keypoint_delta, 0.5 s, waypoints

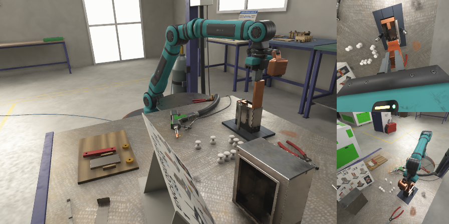R 383 313 985, 0 100 0, 92 0 39, 12. Camera 562, -2 40 91, 100 5 0

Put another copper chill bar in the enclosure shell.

R501560499511500504490500494
